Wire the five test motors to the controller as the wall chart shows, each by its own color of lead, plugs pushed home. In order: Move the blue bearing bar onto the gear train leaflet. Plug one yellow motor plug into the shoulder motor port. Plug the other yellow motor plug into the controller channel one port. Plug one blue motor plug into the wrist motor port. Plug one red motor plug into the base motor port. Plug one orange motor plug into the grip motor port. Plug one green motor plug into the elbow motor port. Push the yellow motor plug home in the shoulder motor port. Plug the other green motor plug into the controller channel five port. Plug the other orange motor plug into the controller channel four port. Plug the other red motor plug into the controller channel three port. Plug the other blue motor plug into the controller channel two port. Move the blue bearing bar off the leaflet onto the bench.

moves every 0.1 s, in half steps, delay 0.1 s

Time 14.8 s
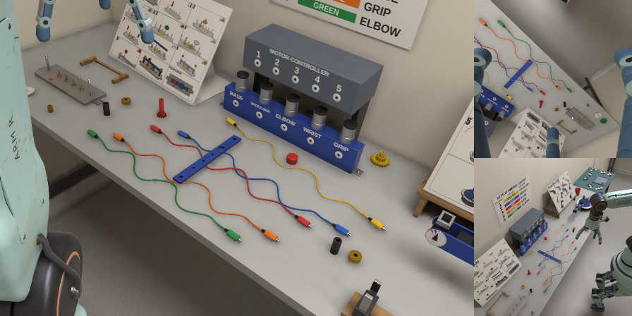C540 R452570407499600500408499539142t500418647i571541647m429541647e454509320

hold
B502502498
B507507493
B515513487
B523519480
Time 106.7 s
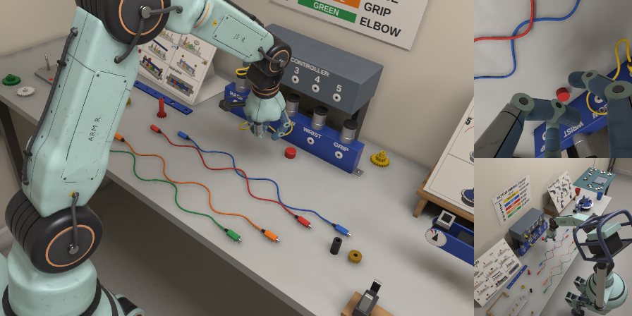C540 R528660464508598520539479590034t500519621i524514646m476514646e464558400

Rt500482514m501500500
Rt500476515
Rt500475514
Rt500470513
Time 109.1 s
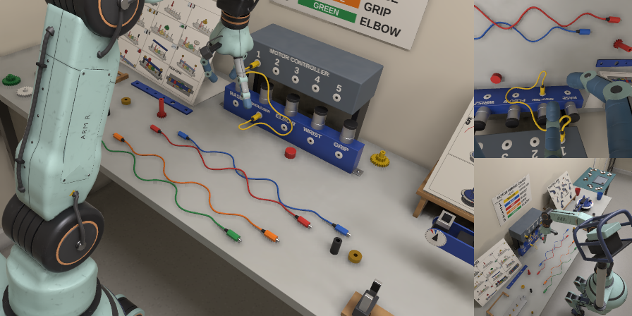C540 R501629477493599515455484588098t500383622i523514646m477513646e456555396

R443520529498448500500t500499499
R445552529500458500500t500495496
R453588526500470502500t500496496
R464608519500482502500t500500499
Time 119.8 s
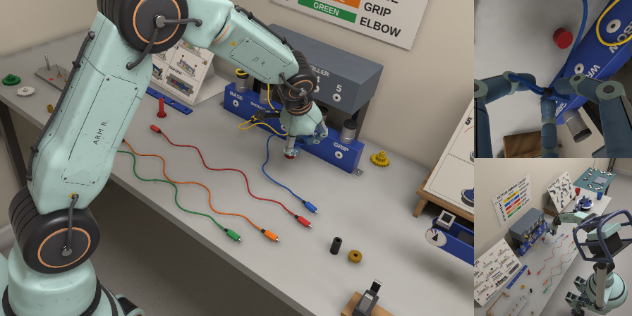C540 R553661463527589536554454571021t500470640i513503640m488500638e471561400

R499560528497484504500
R508548531497484504500
R514528533498486502500
R518512530
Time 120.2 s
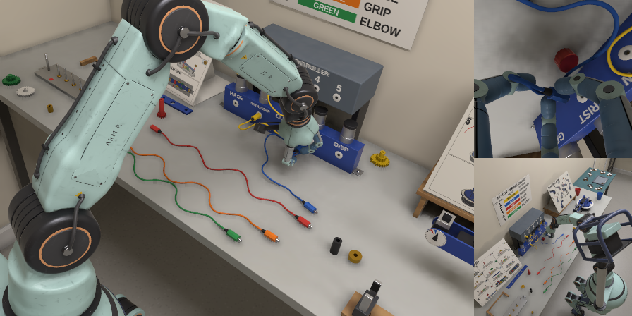C540 R553673468521591537547458578021t500470640i513503640m488500638e479567406

R517504524500494500500
R512500515
hold
hold
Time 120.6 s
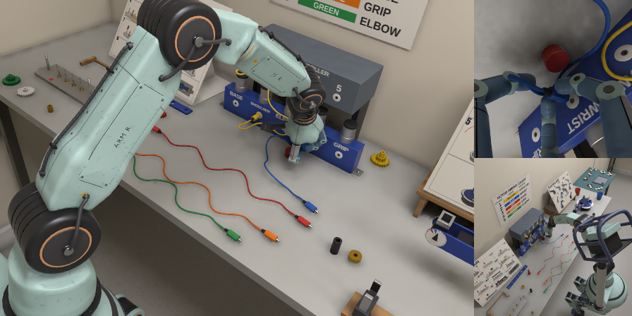C540 R557674474519591537543458580021t500470640i513503640m488500638e483571409

hold
R502500502502500500500
R505500505502502500500
R507500507502502498500
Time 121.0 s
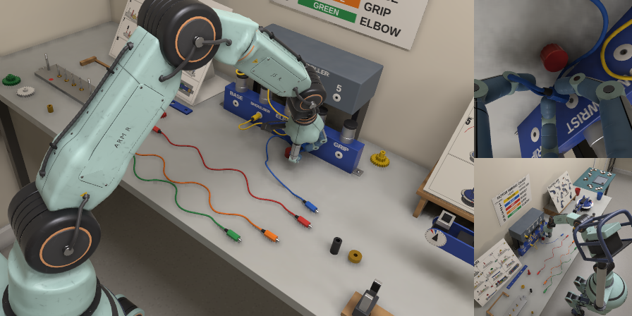C540 R557674474519591538543458580021t500470640i513503640m488500638e483571409

R507500509
R507500509
R509502511
R512502513
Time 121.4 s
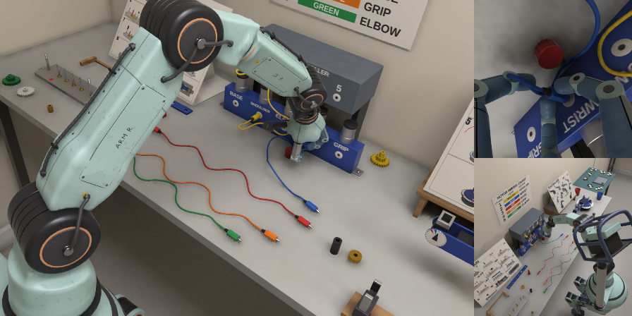C540 R558674476520590539543457579021t500470640i513502639m488499637e484572409

R512502515
R510502513
R509502511
R504500503
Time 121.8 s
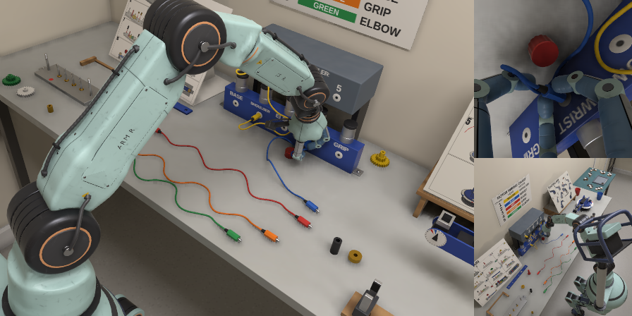C540 R560675477520590538543457579021t500470640i514499638m489496635e485574411

R498498496
R497498494500500500500
hold
hold
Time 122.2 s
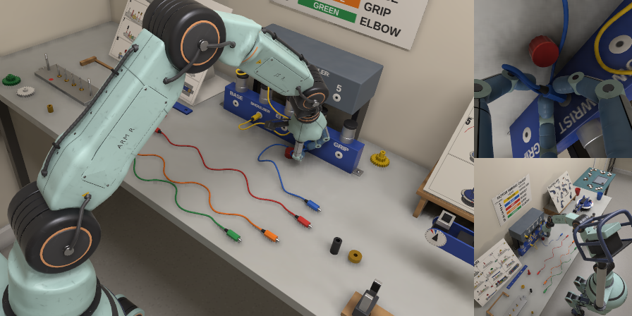C540 R559674477520590539543457579021t500470640i514501639m489497636e484573410

hold
hold
hold
hold
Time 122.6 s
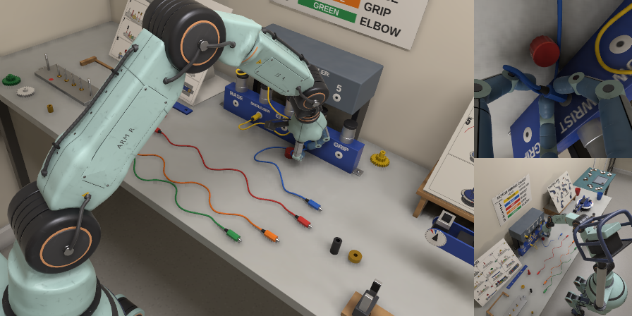C540 R559674477520590539543457579021t500470640i514502639m489498636e484573410

hold
hold
Ri492500496m506503498
Ri506505498m491507502
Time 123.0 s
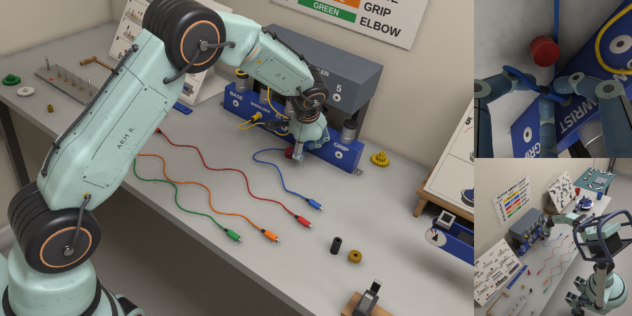C540 R559674477520590539543457579021t500470640i514502639m489498636e484573410

Ri505507498m491510504
Ri505508499m490513506
Ri508507502m488511505
Ri505502503m487511505
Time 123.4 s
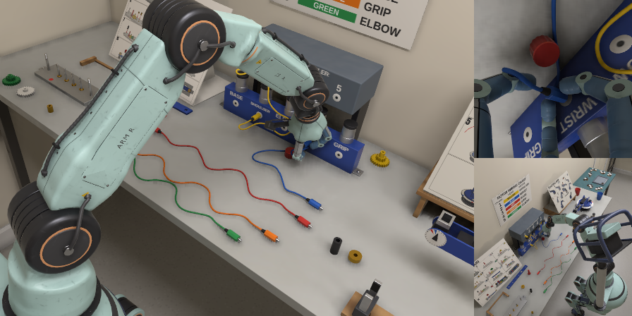C540 R559674477520590539543457579029t500470640i518508637m483504638e484573410

Ri503499503m486511505
Ri500498502m486512505
Rt500500501m486512505
Rt500498502i499499500m488513504
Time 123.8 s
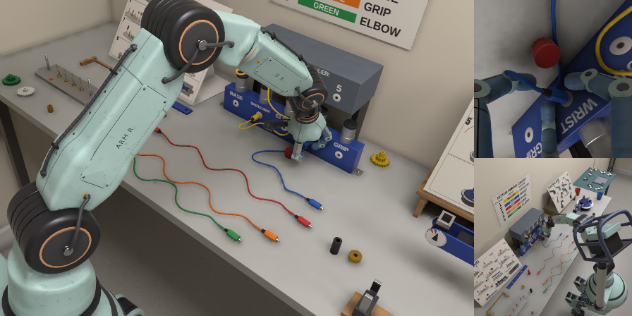C540 R559674476520590539543457579037t500470640i523510641m477506641e484573410

Rt500496504m491513503
Rt500495504m495513501
Rt500495504m498512500
Rt500494503m500512499
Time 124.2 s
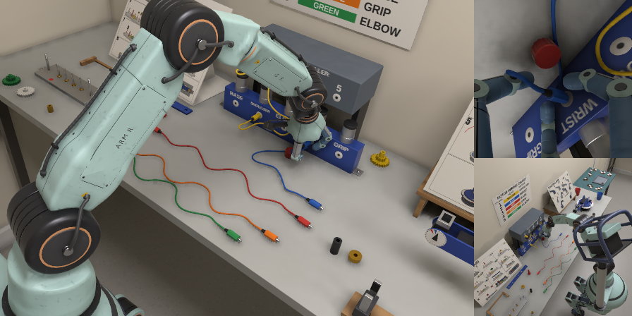C540 R559674476520590539544456579040t500466644i522509641m475506642e484573410

R502498502496502502500m501512500
R496496499491508505500
R491492493487512508500m500511502
R487490490483516510500m499505503
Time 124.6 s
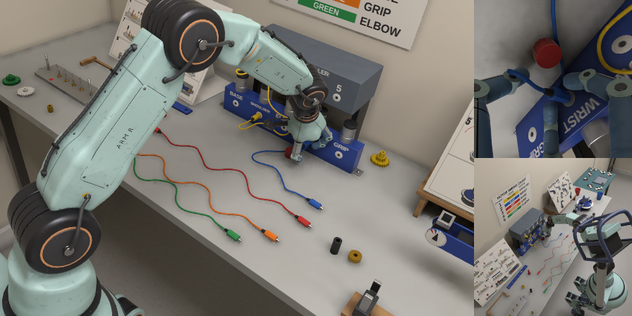C540 R558674476520591535547460578042t500461647i522509641m478511640e484573410

R486492488483516510500m498496503
R488494487487516510500i498501503m501492503
R493496491491510507500i495500503m504494502
Rm505498502
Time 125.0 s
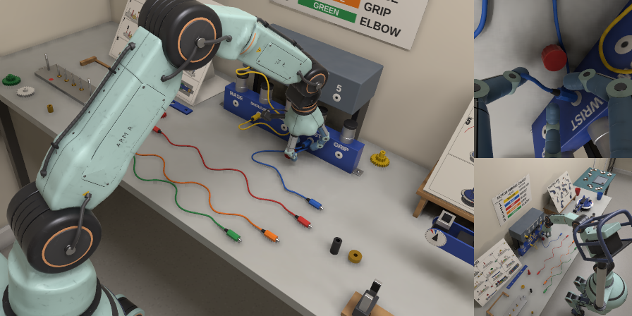C540 R556673473516596523559472576044t500461647i522509642m477512644e483573411

Ri497501503m503500502
Rm502500502
Ri495498502m504499501
Ri493496501m508496501
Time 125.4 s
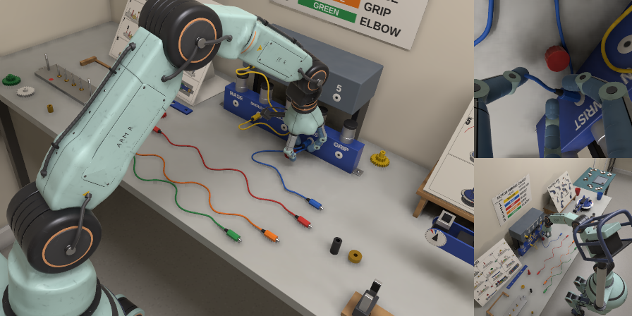C540 R555673472515597521560474575039t500460647i518510646m481510646e483573412

Ri493496501
Ri492496500m508496500
Ri492496499m507496499
Ri492496499m507496499
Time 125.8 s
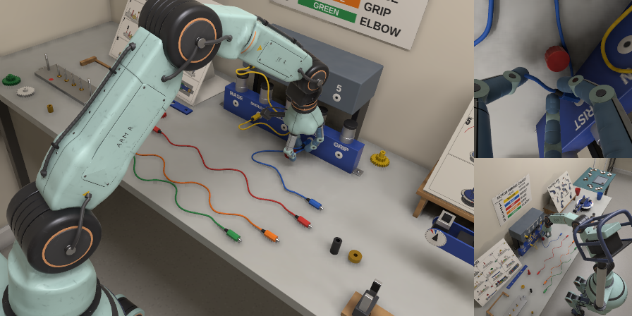C540 R555673472515597521560474575028t500460647i512506648m488507648e483573412

Ri491496498m510496497
Ri489495496m513495495
Ri487495494m515495493
Ri487496493m516496492
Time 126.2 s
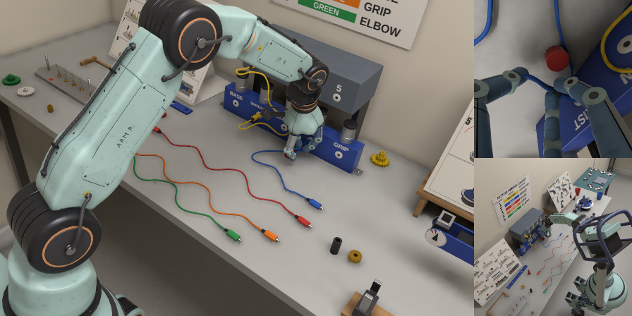C540 R555672472515597521560474575024t500460647i509504649m490504649e483573412

Ri488499494m515498492
Ri489501495m514500493
hold
hold
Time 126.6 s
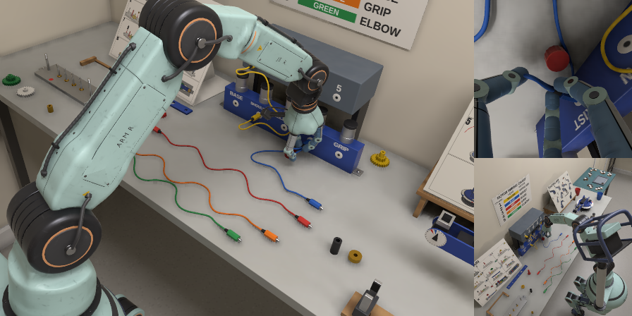C540 R555673472515597521560474575024t500460647i510504649m492504648e483573412

R502500502
R507502505
R511502509
R516502514
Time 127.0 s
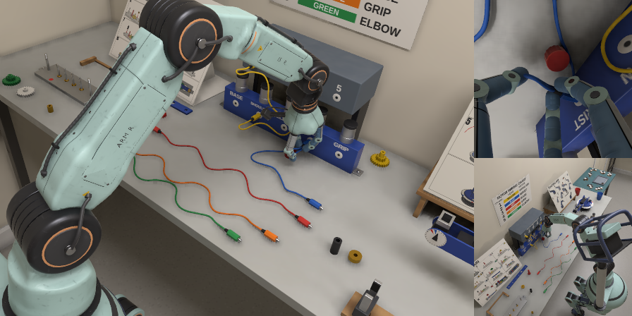C540 R555673472515597521560474575024t500460647i510504649m492504647e483573412

R519502520
R519502524
R517500520i494509499m500509502
Ri493512499m500516503
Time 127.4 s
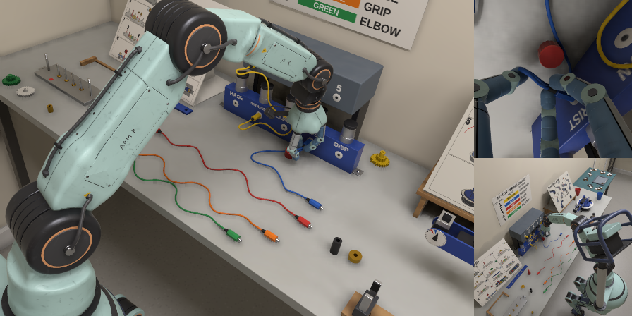C540 R558673475515597520560475576024t500460647i511497647m493497645e485576414

R500500502i495512499m497517504
R491498489i495513500m495518504
R490498487i495513500m495519504
R495498495i492511500m499517503
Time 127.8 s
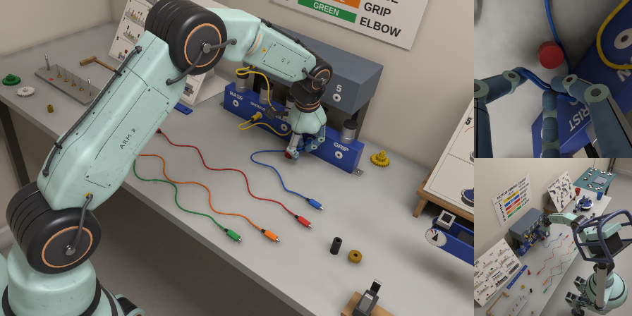C540 R557673474515597521560475576025t500460647i510502646m490503647e484575413

hold
Ri497496499m504501499
Rt500495500i501499499m498501500
Rt500477499i507504499m497502500
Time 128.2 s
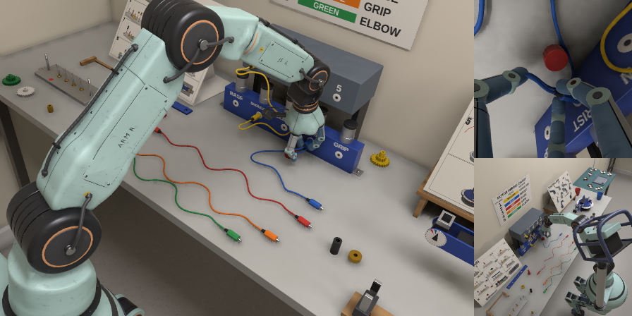C540 R556673473515597521560474575033t500460647i509507648m486517651e484574412

Rt500482500i506507499m496504500
Rt500478498i504509499m498502500
Rt500475494i504510499m501500500
Rt500475493i507506501
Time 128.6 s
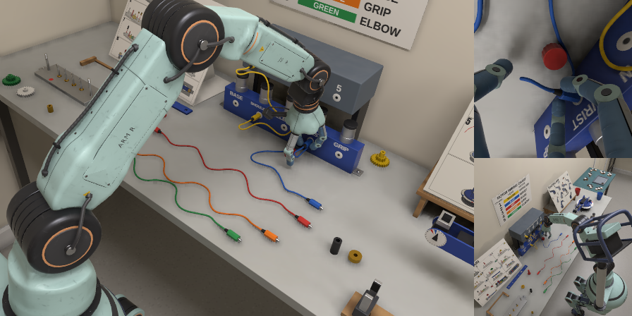C540 R556673473515597521560474575055t500438646i515511647m483519650e484574412

Rt500482494i506501501m500498499
Rt500489496i504497501m496496498
Rt500492497i502497500m494497498
Rt500493498m495497498
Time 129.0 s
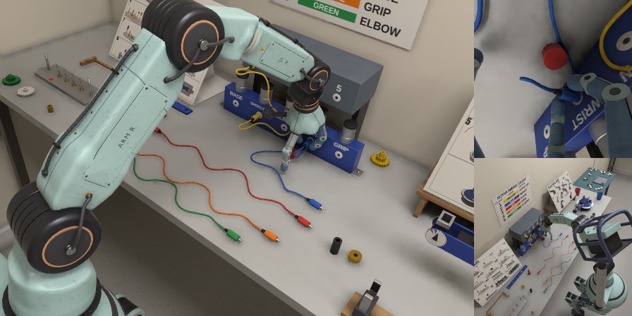C540 R556673473515597521560474575076t500412639i521515647m483517649e484574412

Rt500494498m497498498
Rt500494498i501500500
Rt500494498
Rt500494498m499500500
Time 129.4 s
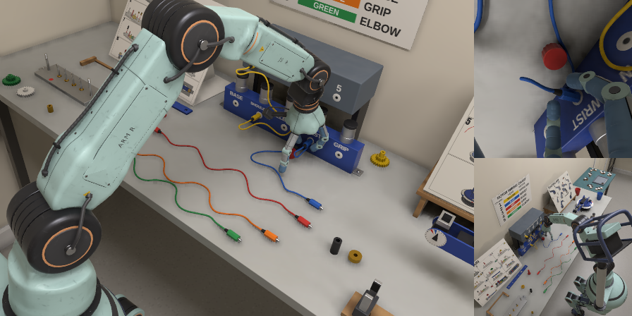C540 R556673473515597521560474575083t500403636i522514647m478513647e484574412

R495484493t500493497
R486464482t500493496
R471444463498500500500t500492494
R457428447494500503500t500491493
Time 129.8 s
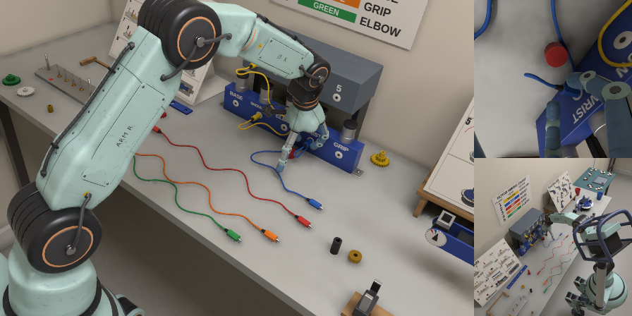C540 R555669471515597521560474575090t500394632i523514647m478513647e482571410

R457412447495500505500t500492493
R466398456t500494494
R480390470498504500500t500498498
R492384481500510500500t500499499
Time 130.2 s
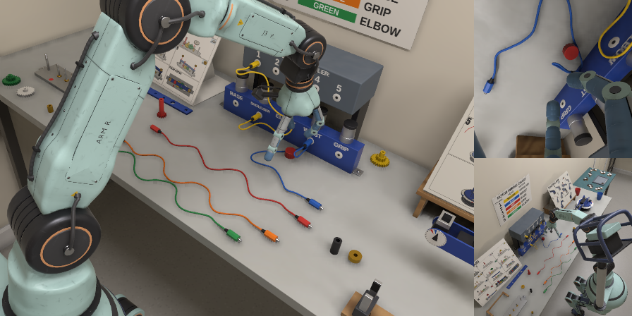C540 R547650461514597519561476576096t500384624i523514647m478513647e470561401

R499406478500526500500
R502440468498546500500
R501472462498556502500t500501501
R501490460498558502500t500501500
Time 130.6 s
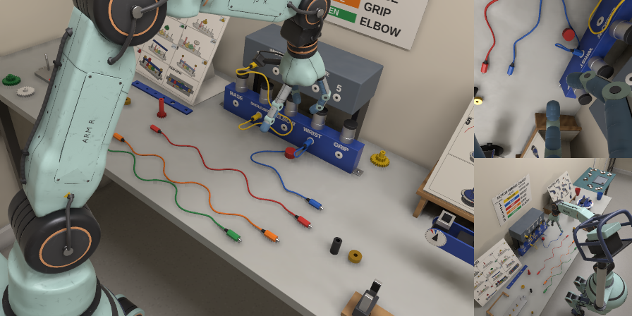C540 R546630455518597516574476562097t500383623i523514647m478513647e463557396

R503498457498556502500t500500499
R503500457498556502500t500498498
R503502457498558502500
R503500459498558502500
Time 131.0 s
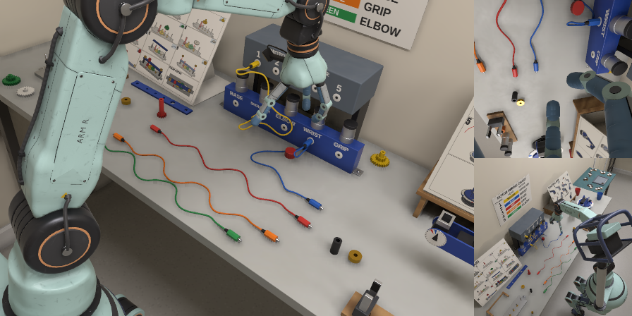C540 R546629445520598506594479525095t500386625i523514647m478513647e461555394

R503500457499558504500t500501500
R503500457500556504500t500501501
R503502457500556502500
R503506457500556502500t500496497
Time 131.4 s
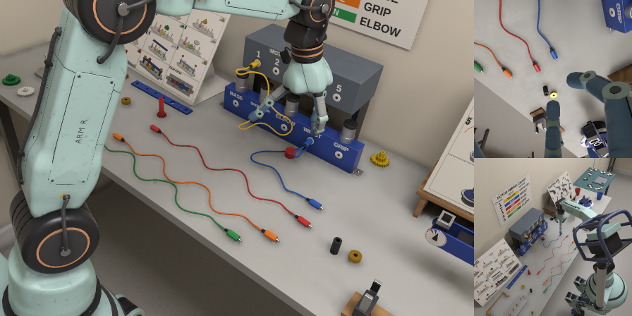C540 R547629436518598497597482482095t500386625i523514647m478513647e461555393

R504534453500552502500
R504572453500544502500t500500499
R503600457500530502500t500501501
R502614466500514500500t500499499
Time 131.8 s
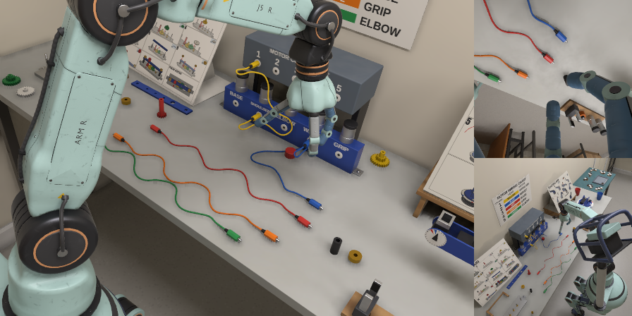C540 R548637425514599491583483447097t500384623i523514647m478513647e463555393

R503610471500506500500t500496497
R501600476500504500500
R500580482t500501500
R500560486500502498500
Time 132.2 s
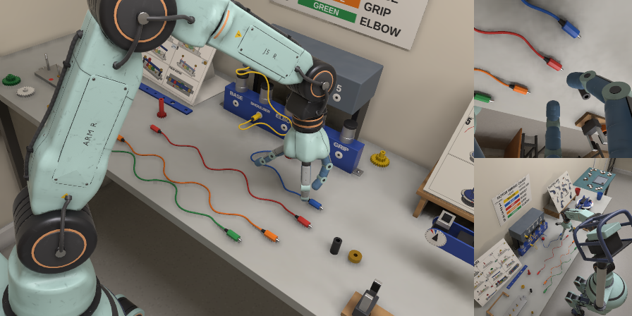C540 R548664418513599490578484440098t500382622i523514647m478513647e470559395

R501536490t500499500
R500514496
Rt500495496
Rt500500499
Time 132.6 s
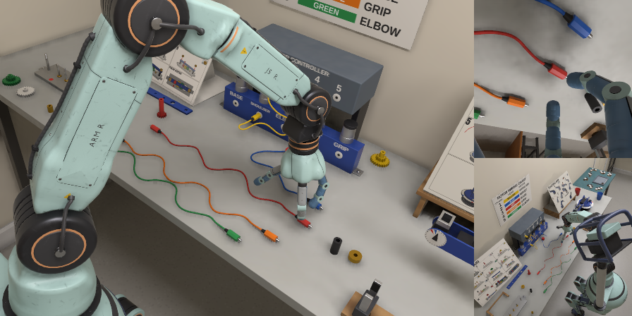C540 R548670416513599490578483439097t500384623i523514647m478513647e472560396

hold
R500510504500504500500t500499500
R501524508500512500500t500496496
R501532510502516502500t500496496
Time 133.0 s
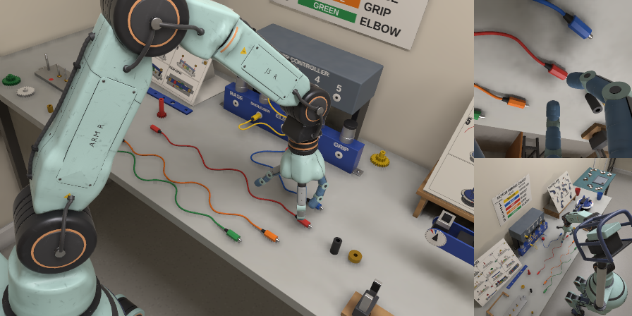C540 R548671417513599489577483438095t500386626i523514647m478513647e472560396

R501530508502514502500t500499499
R501528506500510500500
R500526504
R500518502
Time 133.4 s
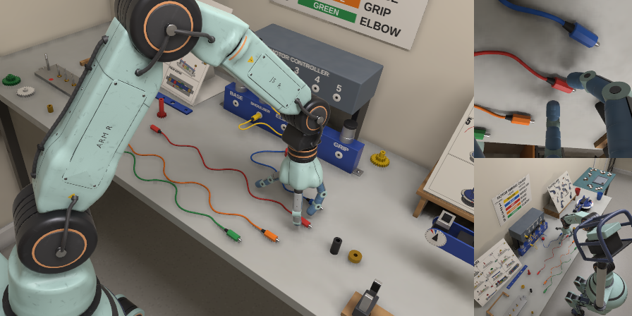C540 R548678418511599489570484431097t500383622i523514647m478513647e476563398

hold
hold
Ri497498500m503498500
Ri493495501m507496501
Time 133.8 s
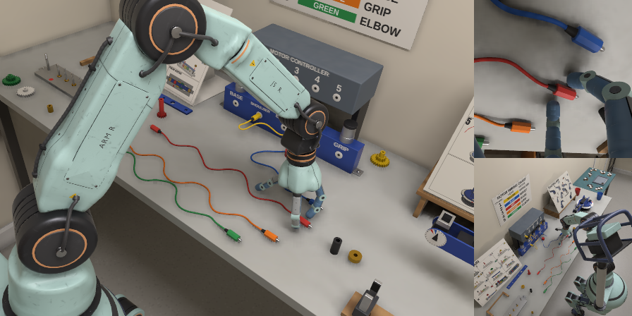C540 R548680419511599489570484430097t500383622i523514647m478513647e478564399

Rm507496501
Ri492495501m508495501
Ri490495499m509495499
Ri492496498
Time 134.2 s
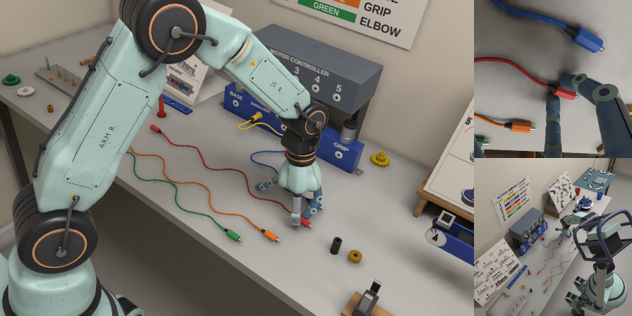C540 R548680419511599489570484430083t500383622i514508649m486508648e478564399

Ri492496497m507496497
Ri488495495m511495495
Ri485494493m515494494
Ri483495491m516496493
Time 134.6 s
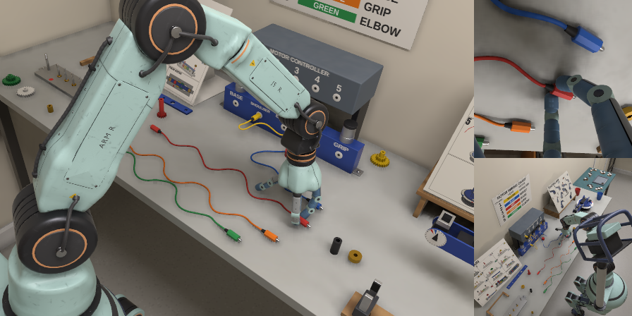C540 R548680419512599489570484430080t500383622i512504648m487504648e477564399

Ri481497491m519498492
Ri480499491m521500491
R498498500t500520516i488496485m513496485
R496482502t500547524
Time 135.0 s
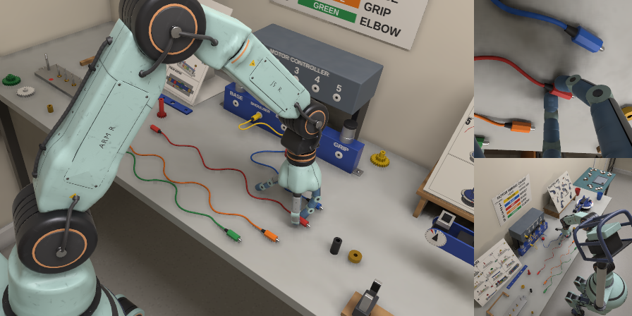C540 R548680419511599489570484430079t500384623i512504648m488504648e477564399

R495462505
R493444507t500532507
R491436509t500525501m512499492
R491436509t500521501
